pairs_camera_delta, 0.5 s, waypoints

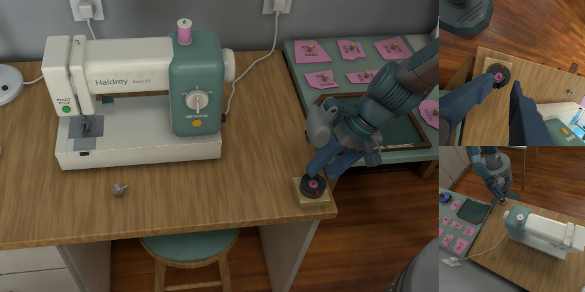R 206 50 925, -45 62 65, -89 -20 -42, 35. Camera 833, 4 -64 -77

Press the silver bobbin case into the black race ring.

position x=-183 y=-9 z=-14 rotation rx=+1.6 ry=+23.9 rz=+20.0 grip=+2
